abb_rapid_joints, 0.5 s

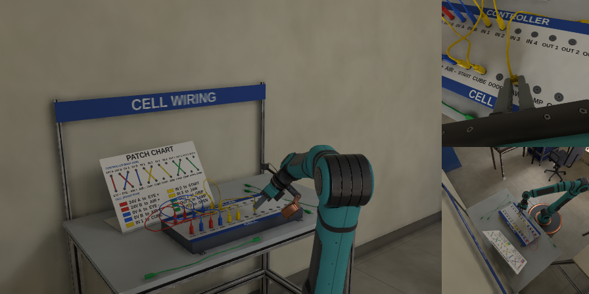R joints 34 -23 131 42 59 99, 471 -125 86, 57 30 -77, 47 -88 0, 11. Camera -681 878 694, 79 -57 -24, -59 -81 -2
MoveAbsJ [34.1,-23.3,131.2,41.8,58.6,99.3], vmax, fine, tool0;
g_MoveTo 10.8;

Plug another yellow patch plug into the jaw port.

MoveAbsJ [34.0,-23.0,132.1,42.2,57.7,98.5], vmax, fine, tool0;
g_MoveTo 0.0;
